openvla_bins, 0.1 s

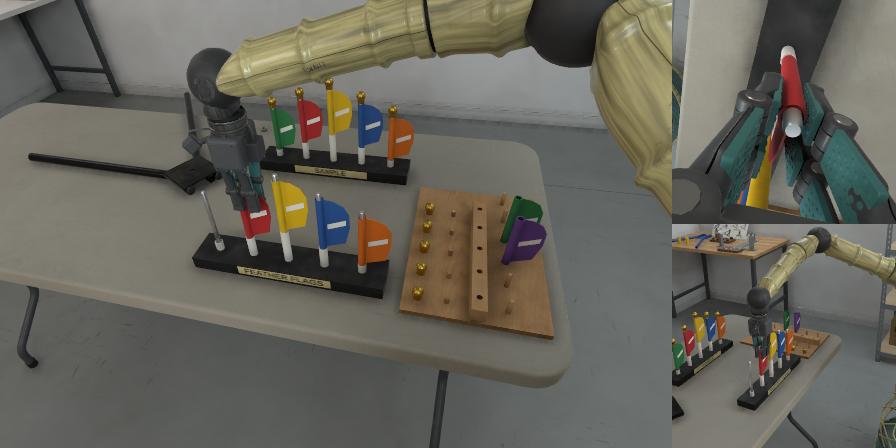R -165 -47 780, 7 75 66, 23 -65 72, 15. Camera 1394, -5 -75 -66

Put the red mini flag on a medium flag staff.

128 128 128 128 128 128 77
